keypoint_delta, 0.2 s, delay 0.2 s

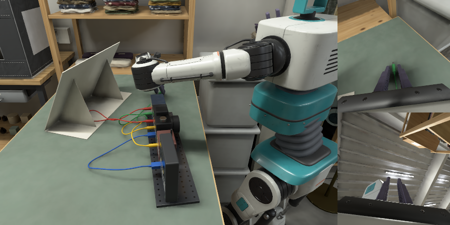R 422 143 1038, -39 -92 -6, -92 38 15, 26. L -43 533 1126, 23 81 54, 92 0 -39, 28. Base. Camera 549, 0 51 86, 100 -1 0

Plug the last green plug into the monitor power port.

L500500500475500511525500489
